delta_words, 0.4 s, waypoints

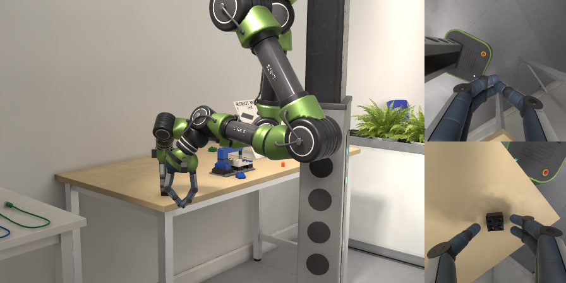R -170 494 1886, 0 100 0, 13 0 -99, 51, tips 0 -34 145, 12 33 146, -12 34 147. L -84 428 1454, 0 100 0, -100 0 -5, 0, tips 0 6 144, 12 -3 146, -12 -3 146. Base. Camera 1310, 0 17 98, 100 0 0

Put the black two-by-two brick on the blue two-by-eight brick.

R down 12 tipaway 0 close 14t500508500i500492500m500492500 L right 0 tipaway 0t500500500i500502499m500502499 B499500500
